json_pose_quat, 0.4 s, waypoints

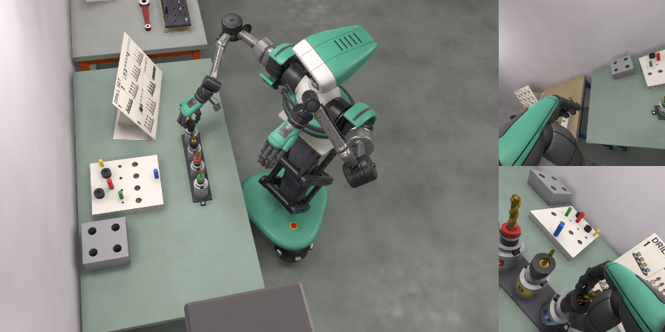R 410 -344 147, 0 0 -100, 96 -27 0, 35, tips 15 21 125, 24 71 125, 6 71 125, -10 43 56, -22 42 51. L 438 153 539, 0 0 -100, -100 0 0, 96, tips 15 12 123, 21 -106 124, 4 -106 125, -13 -107 122, -28 -104 102. Base. Camera 1145 668 1834, -40 -34 -85, -74 67 8
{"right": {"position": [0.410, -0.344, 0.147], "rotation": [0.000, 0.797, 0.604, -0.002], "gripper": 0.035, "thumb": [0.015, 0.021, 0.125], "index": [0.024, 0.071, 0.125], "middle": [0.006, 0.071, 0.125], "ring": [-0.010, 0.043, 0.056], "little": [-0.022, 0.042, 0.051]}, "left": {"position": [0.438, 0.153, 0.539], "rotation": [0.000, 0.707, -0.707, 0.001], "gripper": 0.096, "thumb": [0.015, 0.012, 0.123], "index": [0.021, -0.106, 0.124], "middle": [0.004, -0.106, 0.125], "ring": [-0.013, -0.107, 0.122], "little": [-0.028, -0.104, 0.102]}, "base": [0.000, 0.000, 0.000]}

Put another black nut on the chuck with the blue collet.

{"right": {"position": [0.410, -0.344, 0.145], "rotation": [0.001, 0.814, 0.581, -0.001], "gripper": 0.020, "thumb": [0.016, 0.038, 0.121], "index": [0.023, 0.062, 0.123], "middle": [0.006, 0.063, 0.123], "ring": [-0.011, 0.042, 0.056]}}
